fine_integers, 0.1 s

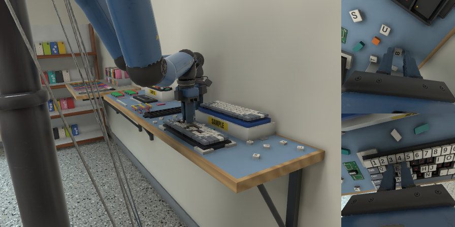R 406 78 46, 0 -1 -100, 0 -100 1, 17. L 549 234 27, 0 -1 -100, 96 30 -1, 27. Base. Camera -61 -722 319, 43 87 -26, 89 -45 -6
40645,7832,4556,31365,-76,25,1726,54879,23429,2720,18638,25275,-112,2727,0,0,0

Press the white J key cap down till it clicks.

40673,7854,4142,31366,-81,42,1344,54872,23440,1666,18629,25264,-92,2727,11,-3,-1
